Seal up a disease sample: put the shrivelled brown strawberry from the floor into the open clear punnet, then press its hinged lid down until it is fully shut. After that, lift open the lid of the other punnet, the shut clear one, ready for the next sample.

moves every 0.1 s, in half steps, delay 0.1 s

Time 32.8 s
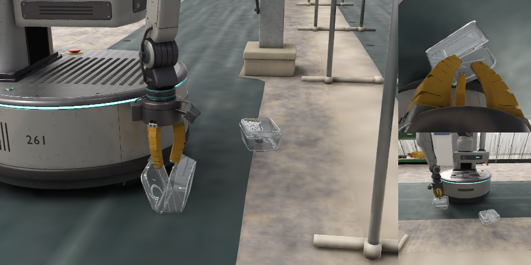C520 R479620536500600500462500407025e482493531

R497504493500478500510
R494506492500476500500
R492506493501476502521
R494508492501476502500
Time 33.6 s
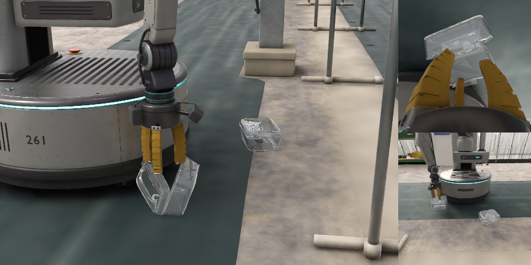C520 R479621532500600500485500401061e480494530

R511504490500498500514
R511504490
R512506492500500500515
R512506492
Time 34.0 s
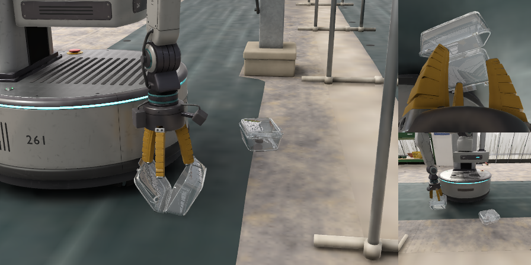C520 R481622530500600500485500401082e481494530

R513506490500500500516
R515508489
R517510490
R523512493
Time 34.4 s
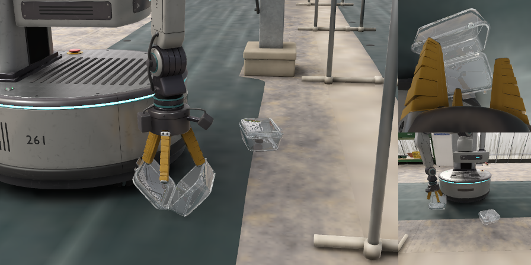C520 R484623528500600500485500401101e482496531

R529514495
R533518495
R535522495
R533528495
